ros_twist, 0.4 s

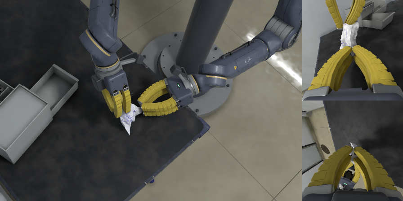R 733 156 104, 10 44 -89, -23 -86 -45, 2. L 661 178 53, 89 -39 -24, -44 -88 -20, 0. Camera 1103 449 1115, -40 -22 -89, -68 73 12

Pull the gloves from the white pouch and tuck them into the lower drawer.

right_twist: {linear: {x: -0.009, y: -0.001, z: 0.003}, angular: {x: 0.09, y: 0.24, z: -0.26}}
right_gripper: {position: 0.000}
left_twist: {linear: {x: -0.005, y: 0.025, z: 0.004}, angular: {x: 0.01, y: 0.00, z: -0.38}}
left_gripper: {position: 0.000}
